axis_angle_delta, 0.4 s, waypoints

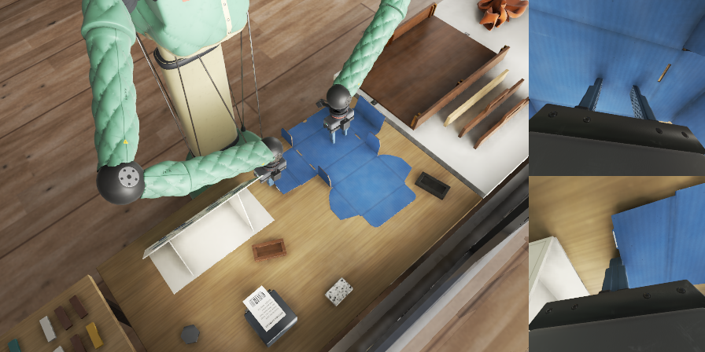R 535 -59 14, 0 -4 -100, -2 100 -4, 0. L 528 275 16, 14 1 -99, -2 100 0, 50. Base. Camera 1163 -440 1333, -43 25 -87, 57 82 -5

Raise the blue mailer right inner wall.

right position: 0.0 1.5 3.3; rotation: -0.91 -0.42 -0.01 0.7
left position: 0.0 0.0 -0.5; rotation: 0.50 -0.34 -0.79 0.1; gripper: 5.0
base: 0.0 0.0 0.0
